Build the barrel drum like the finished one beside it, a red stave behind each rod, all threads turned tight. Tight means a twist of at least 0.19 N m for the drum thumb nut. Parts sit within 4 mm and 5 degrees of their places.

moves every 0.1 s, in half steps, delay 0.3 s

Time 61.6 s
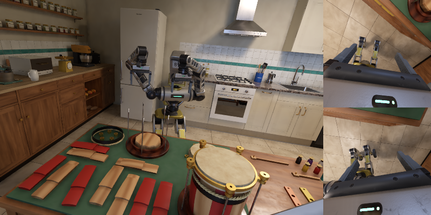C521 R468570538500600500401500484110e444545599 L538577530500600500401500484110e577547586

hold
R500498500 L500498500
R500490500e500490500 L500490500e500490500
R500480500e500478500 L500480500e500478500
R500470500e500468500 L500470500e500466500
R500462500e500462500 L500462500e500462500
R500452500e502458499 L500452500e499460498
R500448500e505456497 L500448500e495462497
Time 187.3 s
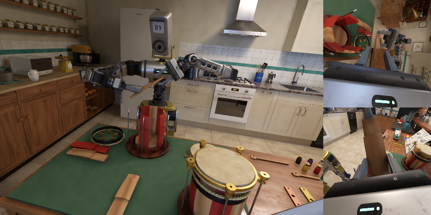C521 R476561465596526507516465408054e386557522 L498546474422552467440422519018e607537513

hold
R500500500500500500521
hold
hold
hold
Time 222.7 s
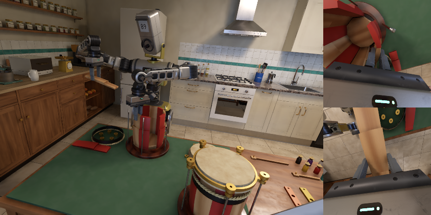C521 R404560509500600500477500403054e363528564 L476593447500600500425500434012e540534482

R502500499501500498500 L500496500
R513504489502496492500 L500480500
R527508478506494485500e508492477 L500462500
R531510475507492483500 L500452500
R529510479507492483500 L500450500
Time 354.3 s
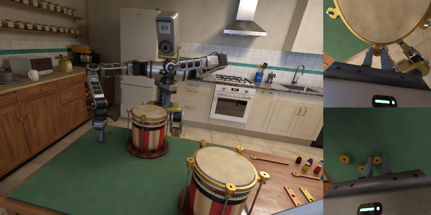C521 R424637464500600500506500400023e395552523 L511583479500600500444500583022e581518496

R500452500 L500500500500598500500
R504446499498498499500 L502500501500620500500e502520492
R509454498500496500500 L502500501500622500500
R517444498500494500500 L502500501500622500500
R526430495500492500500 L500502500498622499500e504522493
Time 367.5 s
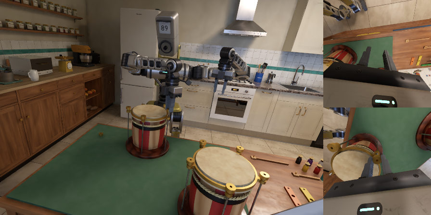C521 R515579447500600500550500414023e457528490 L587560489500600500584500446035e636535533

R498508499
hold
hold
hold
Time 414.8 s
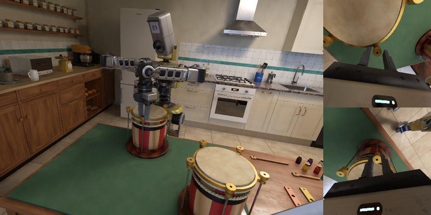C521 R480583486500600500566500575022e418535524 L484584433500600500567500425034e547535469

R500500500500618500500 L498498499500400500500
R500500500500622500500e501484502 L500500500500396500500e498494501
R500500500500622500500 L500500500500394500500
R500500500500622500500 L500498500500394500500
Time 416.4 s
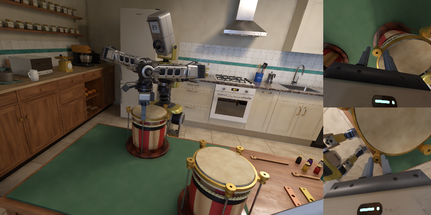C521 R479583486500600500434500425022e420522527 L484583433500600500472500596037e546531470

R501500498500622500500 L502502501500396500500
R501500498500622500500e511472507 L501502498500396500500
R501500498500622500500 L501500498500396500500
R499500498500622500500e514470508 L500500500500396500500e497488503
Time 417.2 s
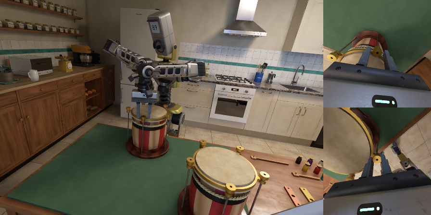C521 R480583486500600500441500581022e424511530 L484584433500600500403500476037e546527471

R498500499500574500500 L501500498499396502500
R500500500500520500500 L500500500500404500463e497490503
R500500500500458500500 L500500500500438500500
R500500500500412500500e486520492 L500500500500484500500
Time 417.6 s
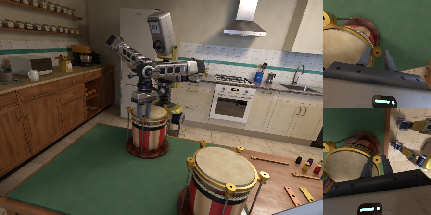C521 R479583486500600500520500598034e428506532 L484584433500600500447500415037e546526471

R500500500500390500500 L500500500500544500500
R500500500500386500500 L500500500500594500500
R500500500500386500500e486528492 L500500500500616500500e501510496
R500500500498386499500 L500500500500620500500
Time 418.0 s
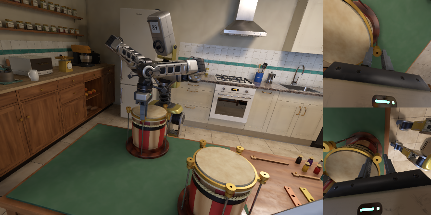C521 R479583486500600500483500599034e425510530 L484584433500600500476500403024e546525472

R500500500498386499500 L500500500500620500500
R500500500499388502500e491524494 L500500500500620500500e501508496
R500500500499388502500 L500500500500620500500
R500500500500386500500e493520494 L500500500500620500500
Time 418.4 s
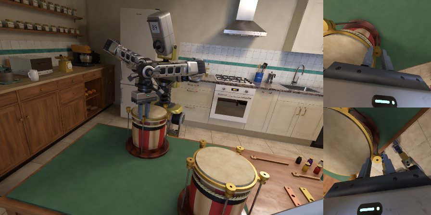C521 R479583486501600500415501553034e422516528 L484584433500600500412500453024e546528471

R500500500500386500500 L500500500500618500500
R500500500500386500500 L500500500500618500500e500502500
R500502500500386500500 L500500500500620500500
R500500500500386500500e497516495 L500500500500620500500
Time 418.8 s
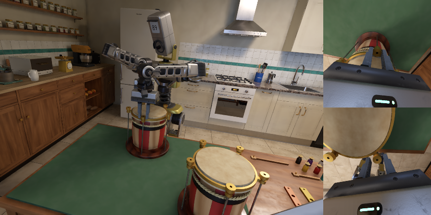C521 R479583486500600500404500474034e420521527 L484584433500600500407500538024e547530470

R500500500499386502500 L500500500500620500500
R502500501499386502500 L500500500500620500500
R500502500500388500500e497518497 L500500500500620500500e500504500
R500500500500388500500 L500500500498620499500
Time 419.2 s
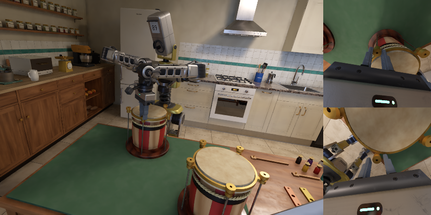C521 R479583486500600500455500411034e419525526 L484584433500600500469500595024e547531470

R500500500500386500500 L500500500498622499500
R500500500500386500500e497514497 L500500500500622500500
R500500500500386500500 L500500500500620500500
R500500500498394499500 L500500500500612500500e500502500
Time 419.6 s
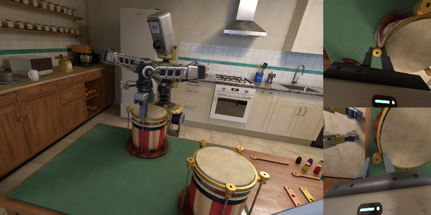C521 R479583486500600500535500406034e419529525 L484584433500600500553500585024e547533470

R500502500500432500500 L500500500500572500500
R500500500500474500500 L500500500500530500500
hold
hold
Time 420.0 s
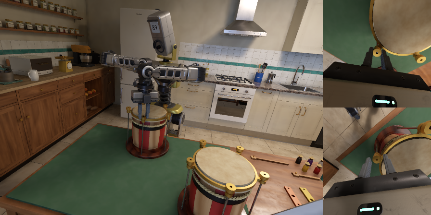C521 R479583486500600500591500458034e418532525 L484584433500600500598500520023e547533469

R500500500500456500500e500500500 L500500500500538500500
R500500500500416500500 L500500500500568500500
R500500500500434500500 L500500500500554500500
R500500500500474500500 L500500500500522500500
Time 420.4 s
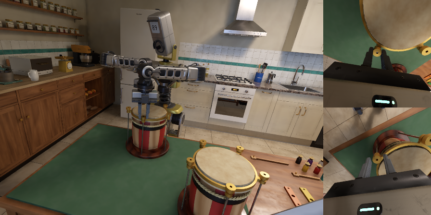C521 R479583486500600500594500465034e418532524 L484584433500600500599500512023e547533469

L500500500500506500500
hold
hold
R500500500500454500500 L500500500500500500512
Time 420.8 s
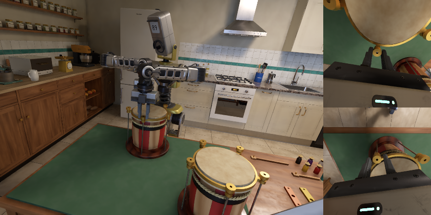C521 R479583486500600500600500503034e418533524 L484584433500600500598500482024e547534469

R500500500500416500466e498508499 L500498500500496500514
R500500500500434500500 L500490500500480500500
R500500500500482500500 L500480500500460500500
R500500500500546500500 L500474500500448500500
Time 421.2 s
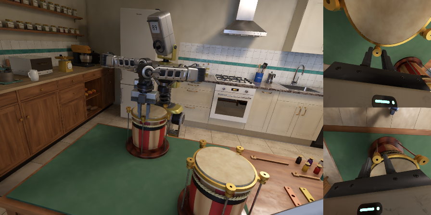C521 R479583486500600500597500525034e418534524 L484584433500600500598500482038e547534469

R500500500500596500500e499486502 L502474501500446500500e498480506
R500500500500616500500 L502478501500454500500
R500500500500620500500 L502486501500464500500
R500500500500622500500e501484502 L504490501500470500503
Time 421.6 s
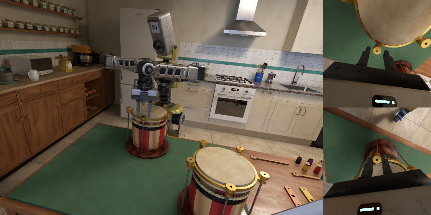C521 R479583486500600500598500520024e418533524 L484580433500600500599500511038e546531470

R500500500500622500500 L506490502500472500500
R500500500500622500500e503480503 L505490503500472500500
R500500500500620500500 L505492503500470500500
R500500500500620500500 L508490502500470500500
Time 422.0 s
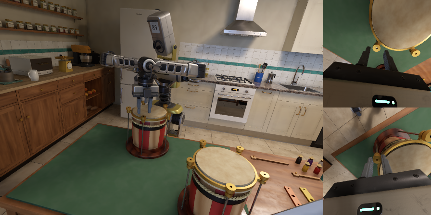C521 R479583486500600500578500437024e418530525 L485576433500600500593500537041e547529470

R500500500500622500500e505480503 L508490502500470500500
R500500500500622500500 L507492504500470500500
R500500500500622500500e505478505 L509492505500470500500
R500500500501622498500 L510492503500470500500
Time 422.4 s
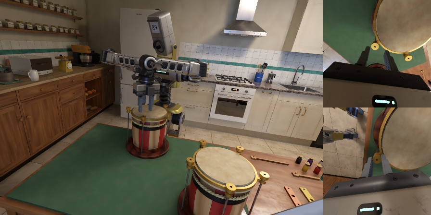C521 R479583486500600500502500400024e419527526 L487574434500600500582500557041e549528470

R500500500500622500500e505478505 L512492503500470500500
R501500498500624500500 L511492505500470500500
R501500498500624500500e509474506 L511492505500470500500
R500500500500624500500 L511494505500470500500
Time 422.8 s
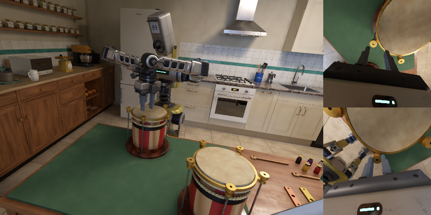C521 R479583486500600500424500435022e420522527 L488573435500600500568500574041e551527470

R500500500500624500500e510472509 L514494504500470500500e514488502
R500500500500622500500 L513494506500470500500
R500500500500614500500 L513494506500468500500
R500500500500574500500 L515496506502468501500
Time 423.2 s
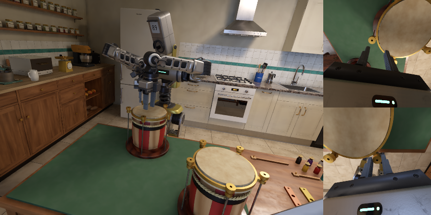C521 R479583486500600500402500519025e422517528 L491571436500600499549500587041e554525470

R500500500500530500500 L515494506502470501500
L513494506500470500500
L513496506500470500500
L515498506500470500500
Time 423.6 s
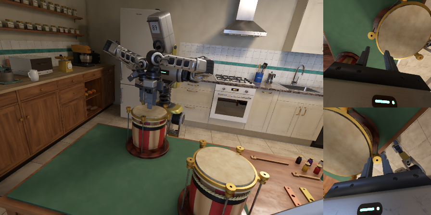C521 R479583486500600500433500574024e423514529 L494570437500600500528500596041e558524471

L515498506500470500500
L515498506500470500500e516490502
L515498506500472500500
L515498504500472500500
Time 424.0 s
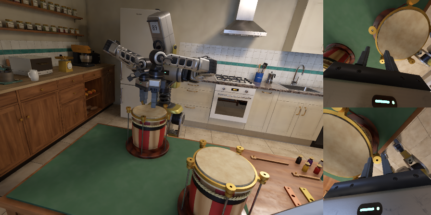C521 R479583486500600500434500575024e423514529 L497569439500600500506500600041e561524471

L513498506500470500500
L513498506500470500500
L515500506502470501497
L515500506502470501500
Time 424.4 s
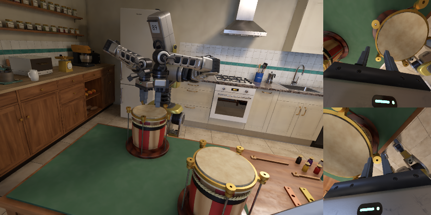C521 R479583486500600500434500575024e423514529 L500569440500600499484500599041e565522471

L513500506500470500500
L513500506500472500500
L513500506500472500500e514494504
L515502504500470500500e515490506
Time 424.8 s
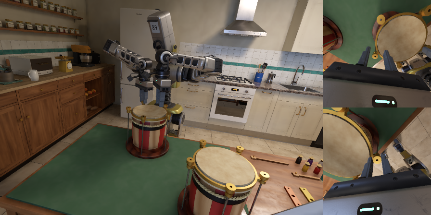C521 R479583486500600500434500575024e423514529 L503569441500600500462500593038e568522472

L515502504500470500500
L513502506500470500500
L512502507500470500500
L513504506500470500500
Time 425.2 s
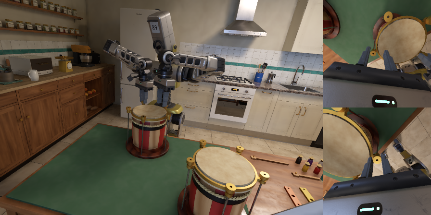C521 R479583486500600500434500575024e423514529 L506569442500600500443500582038e572521473

L513504506500470500500
L512504503500468500500
L512504503500468500500
L511506505502470501500
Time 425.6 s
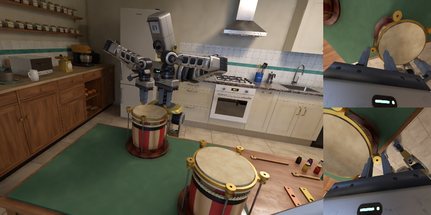C521 R479583486500600500434500575024e423514529 L508569444500600499428500569038e574521473

L511506505502470501500
L509506505501470498500e509494505
L510506503501470498500e507492504
L507506504500470500500
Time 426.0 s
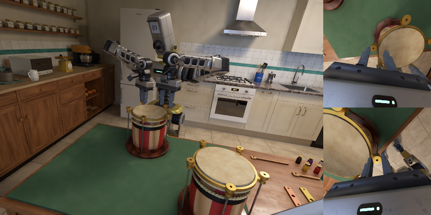C521 R479583486500600500434500575024e423514529 L511570445499600500413500549038e577521474

L508508502500470500500
L508508502500470500500
L508508502500470500500
L506508502500470500500
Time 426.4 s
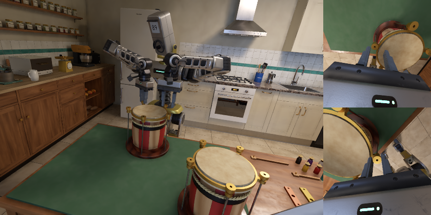C521 R479583486500600500434500575024e423514529 L513572446500600500404500528038e579520475

L503510503500470500500
L503520503500470500500
L504528501500472500500
L502520501500484500500
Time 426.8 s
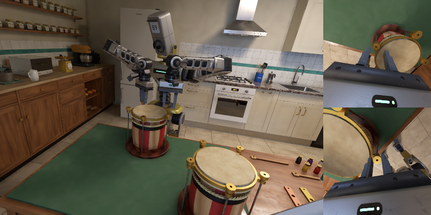C521 R479583486500600500434500575024e423514529 L514573446500600500400500508038e580521475

L500506500500494500500
L500500500
hold
hold
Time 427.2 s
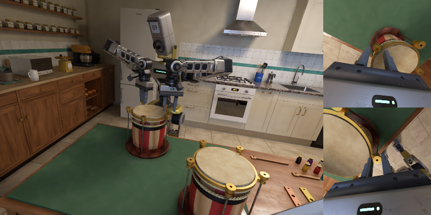C521 R479583486500600500434500575024e423514529 L515578446500600500401500490038e581522475

hold
R500500500500536500500e507486504 L500508500500460500500e499490504
R500500500500568500500 L500514500500424500500
R502500501500554500500 L500510500500442500500
L500504500500478500500
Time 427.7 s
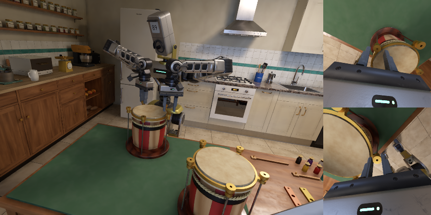C521 R479583486500600500436500577024e423513529 L515578446500600500401500486038e581521475

hold
R500498500500500500500 L500500500
hold
R500498500500504500500 L500500500500494500500
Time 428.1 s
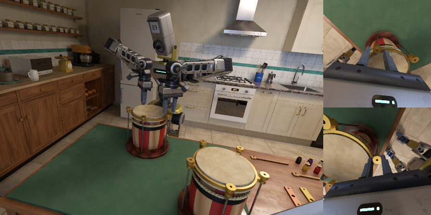C521 R479583486500600500462500593023e424511530 L515580446500600500411500454038e581521475

R500498500500524500500 L500508500500460500500
R500500500500544500500 L500514500500428500500
R500500500500536500500 L500512500500444500500
L500504500
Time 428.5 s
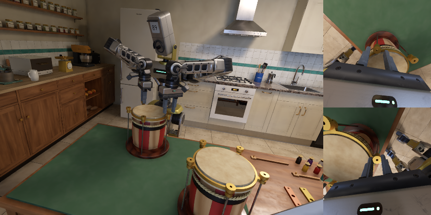C521 R479583486500600500468500595023e425511530 L515580446500600500417500444038e581521475

hold
L500500500500500500500
Le499492504
Re503494503
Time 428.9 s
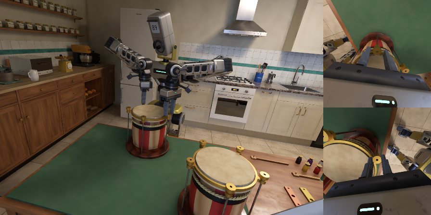C521 R479583486500600500483500598023e425510530 L515582446500600500434500425038e581521475

R500500500500502500500
hold
R500500500500506500500 L500502500500494500500
R500500500500528500500 L500508500500458500500
R500500500500546500500 L500514500500428500500
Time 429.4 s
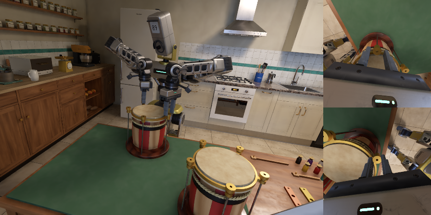C521 R479583486500600500483500599023e426509530 L515582446500600500434500425038e580520475

R500500500500536500500 L500510500500444500500
hold
hold
hold
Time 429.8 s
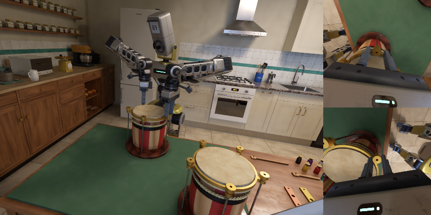C521 R479583486500600500503500600024e426508531 L515584446500600500462500408038e580520475

R500500500500502500512 L500500500500500500462
hold
hold
hold
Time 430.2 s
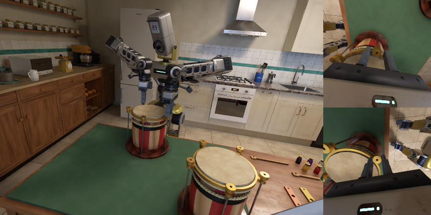C521 R479583486500600500506500600024e426508531 L515584446500600500465500406038e580520475

R500494500500488500500 L500500500500526500500
R500484500500468500500 L500500500500572500500e502506499
R501476498500452500504 L500500500500606500500
R500474500500448500500 L500500500500618500500
